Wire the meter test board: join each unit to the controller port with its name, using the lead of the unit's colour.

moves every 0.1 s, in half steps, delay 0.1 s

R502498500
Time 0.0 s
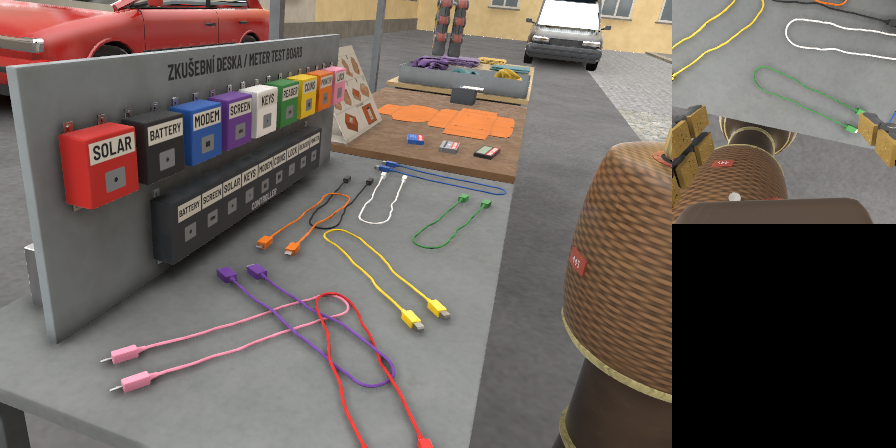C523 R550517503500600500507500600132e630395461

B503501500
B511504500
R500496498 B521507500
B526509500
B526509500
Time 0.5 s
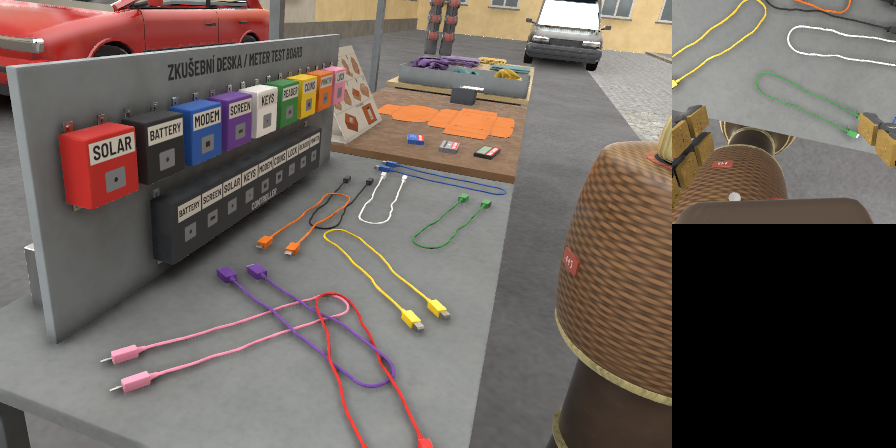C523 R544517502499600500507500600132e625395460

B519507500
B509504500
hold
hold
hold
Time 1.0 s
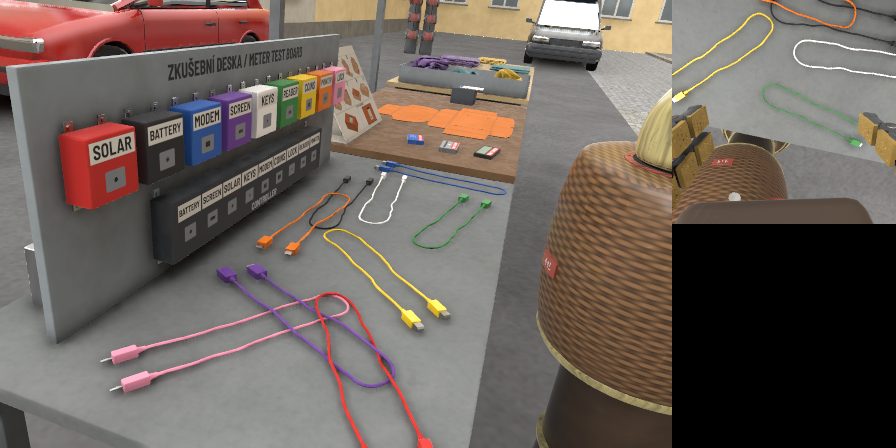C523 R538517499499600500507500600132e618394457

hold
hold
hold
hold
hold
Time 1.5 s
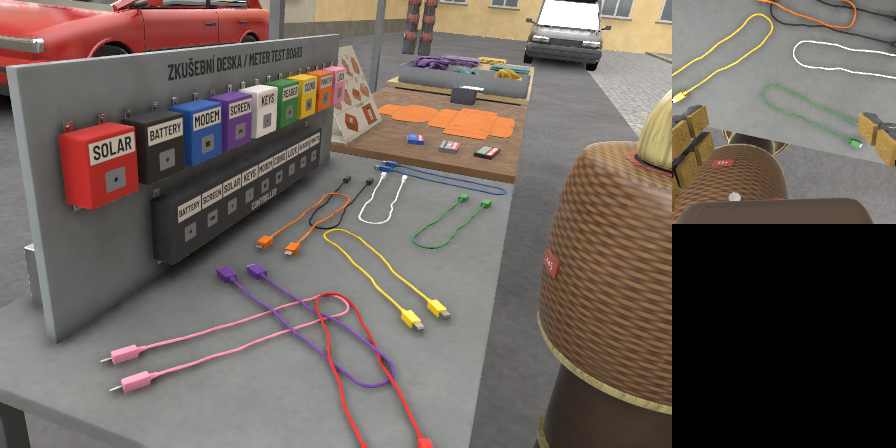C523 R537518499500600500507500600132e617395458

hold
hold
R500504500e494508502
R502514500e494518502
R504528498e496532502
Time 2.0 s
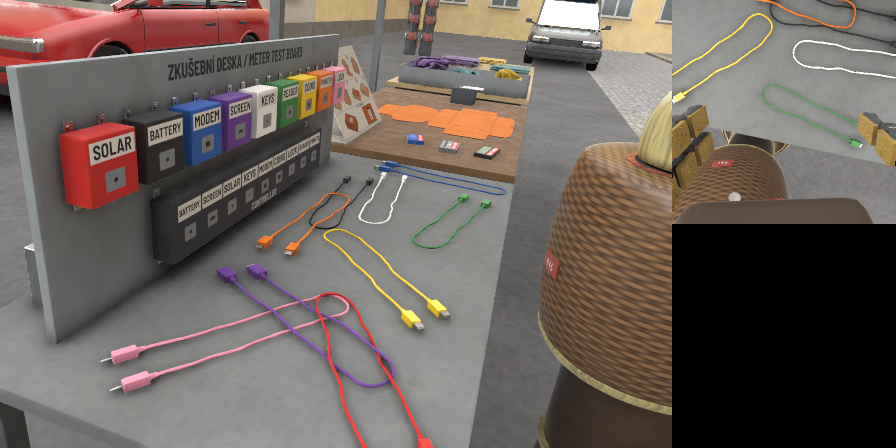C523 R537518500500600500507500600132e617395458

R504538498e494542502
R502546498e492546504
R500548500e490546504
R502546500e492546504
R502540500e496544502
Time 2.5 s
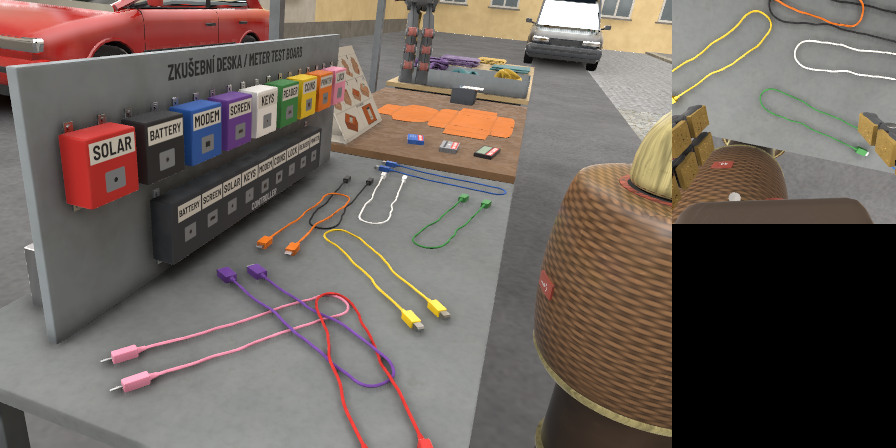C523 R537531499500600500507500600132e616405458

R504538500e496544502
R502538498e496544502
R502540498e494544502
R502536500e496542502
R502536500e496542502
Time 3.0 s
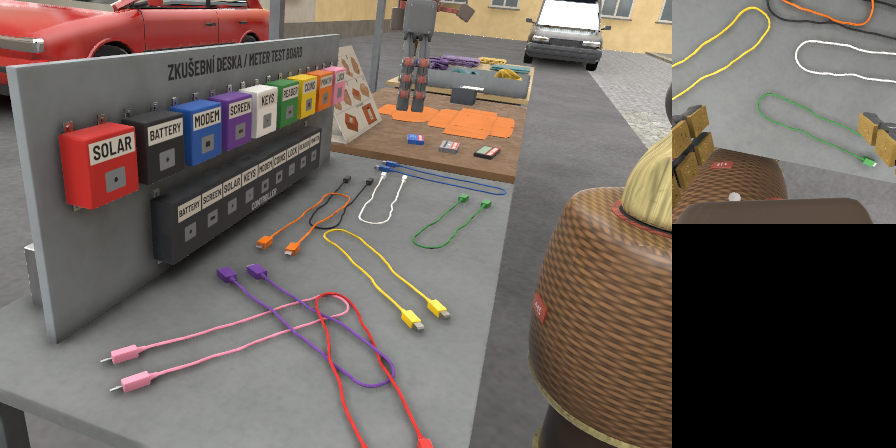C523 R537542499500600500507500600132e616417458

R502536500e496542502
R502538498e494542502
R502536498e496542502
R502538500e496542502
R502538500e496542502
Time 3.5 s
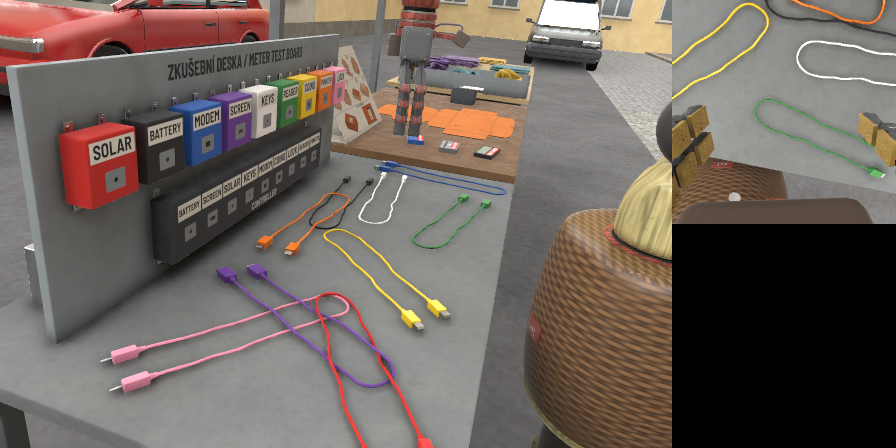C523 R537553499500600500507500600132e616428458

R502534500e496542502
R502526498e500540500
R502516500e500530500
hold
R502498500
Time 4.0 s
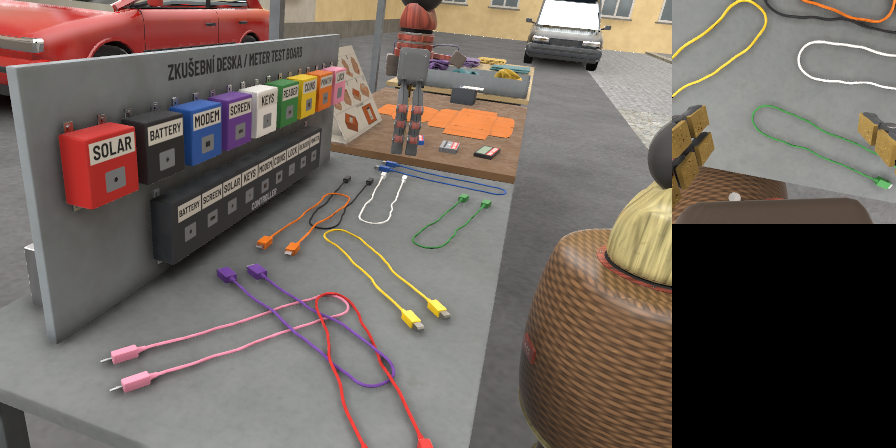C523 R537560500500600500507500600132e617438458

hold
hold
hold
R488504486500502500460
R474508470500506502460
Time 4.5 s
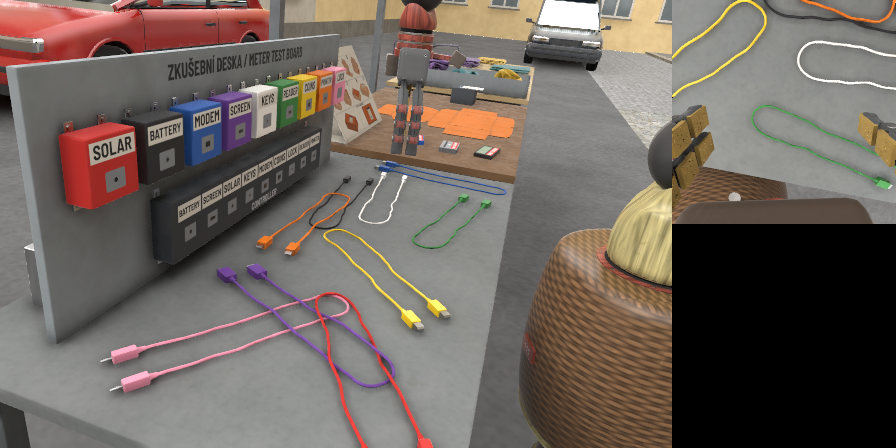C523 R537560499500600500507500600132e617438458

R457514454500512504460
R443518443502518506500
R431528431502528508500
R423534423502538512460
R419536419502540514460
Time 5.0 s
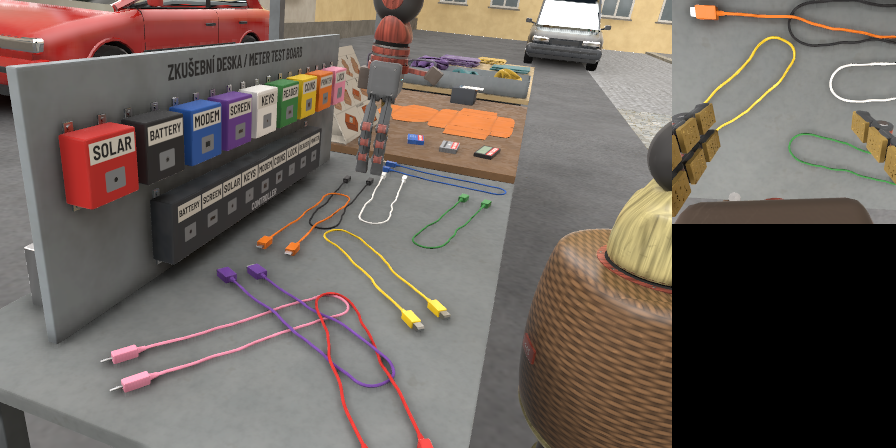C523 R522567485496600502526499597119e610440456

R419536417504540514460
R419534415504538512460
R417528415504536512460
R417526415504534510460
R419524415504530510462
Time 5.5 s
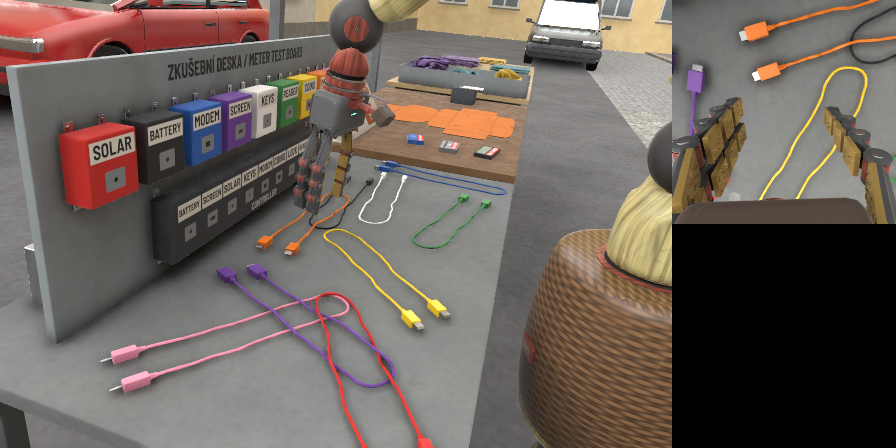C523 R499576463489599510558499581073e594446450

R425524419504528508500
R433524429504524508500
R447526445504518506500
R460528460502514506500
R478526478500508504500
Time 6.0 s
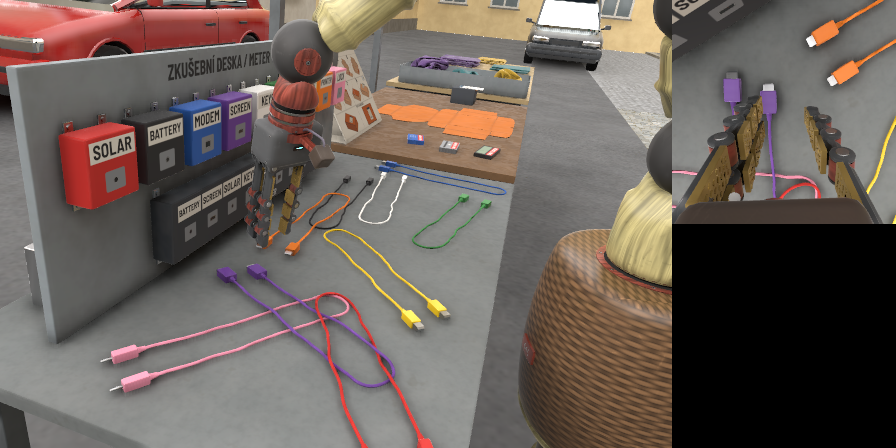C523 R481584444487598517575498566040e578456440

R492520492500504504500
R498508500
hold
hold
hold
hold
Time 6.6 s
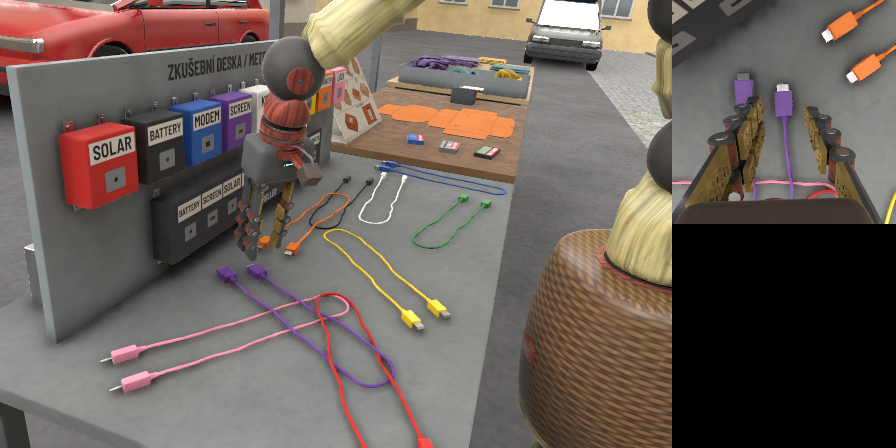C523 R479588441485597518577500564040e574459438

R502496502
R502494504
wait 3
R504508500500500500487
R504520498
R504526496500502500500
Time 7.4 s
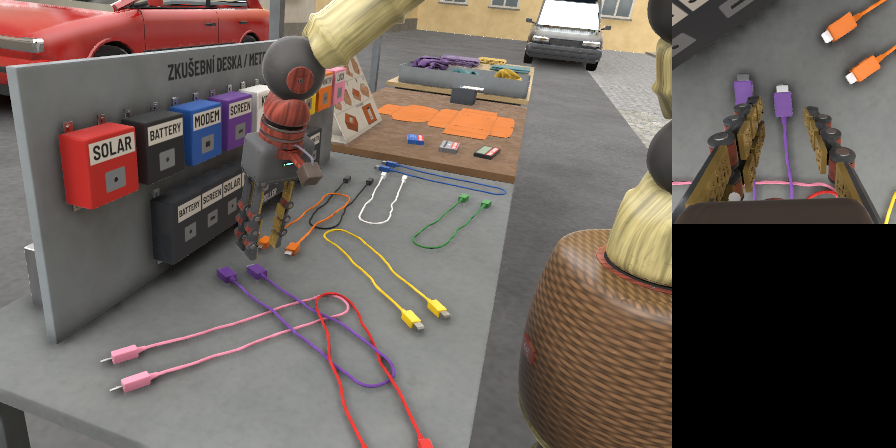C523 R479588441485597518577500564040e574460438

R502524498
R504522500
R504520500
R502514500
R502508500
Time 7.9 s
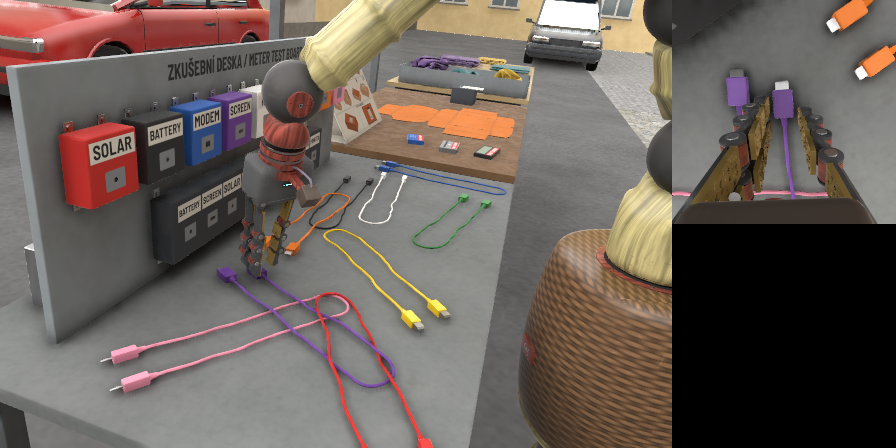C523 R479596441486597518577500563027e571463437

hold
hold
R502498502
R502498502
hold
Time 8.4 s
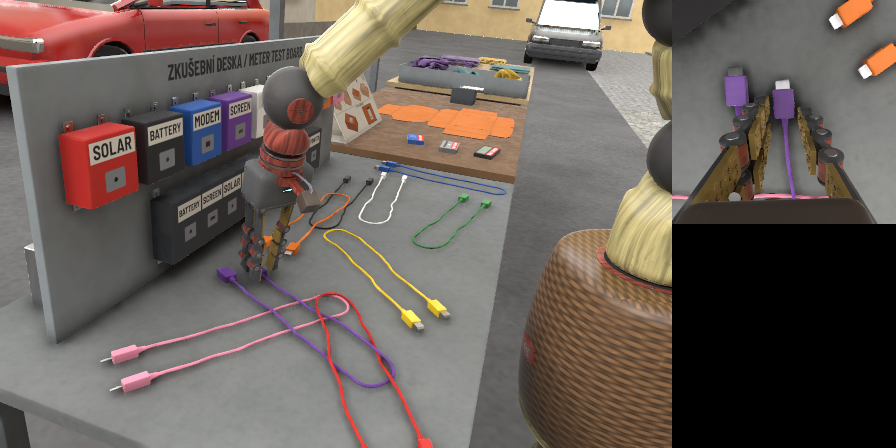C523 R479597440486597518577500563027e571464437

R502498502
R502500502
R502502502
R502502502
hold
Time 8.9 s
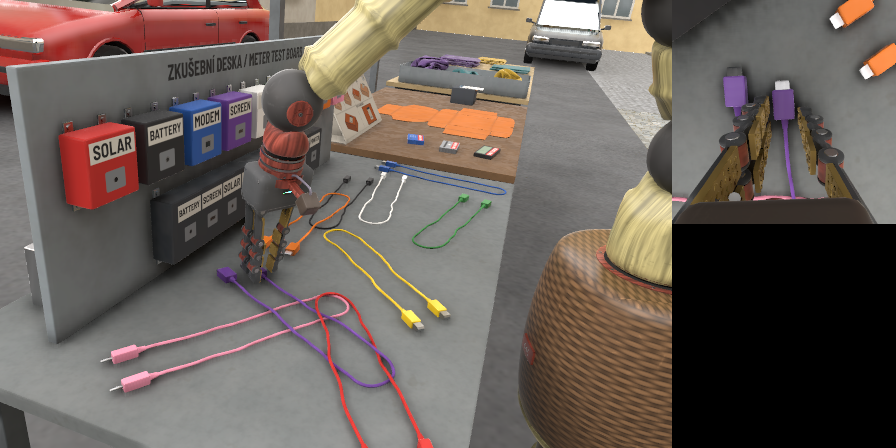C523 R479598441486597518577500563027e570464437

R502500500
R502502500
R502502502
R502500502
R502500502
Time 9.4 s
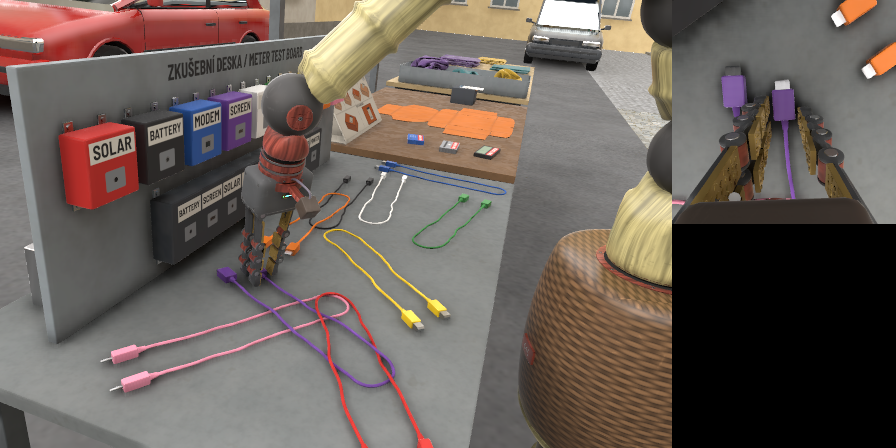C523 R479599441486597518577500563027e570465437

R502502502
R502504502
R502496502
hold
hold
